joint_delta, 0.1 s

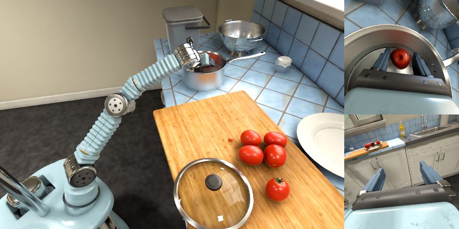R joints 6 -43 -17 129 58 55 90, 327 -274 943, 80 59 -7, 59 -81 -4, 94. L joints 72 24 51 33 101 -74 66, 292 849 947, -6 82 -57, 90 29 31, 60. Torso joints 247. Camera 701 100 1430, -48 55 -68, 80 60 -6

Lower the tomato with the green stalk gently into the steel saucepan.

L499501500499500500500505
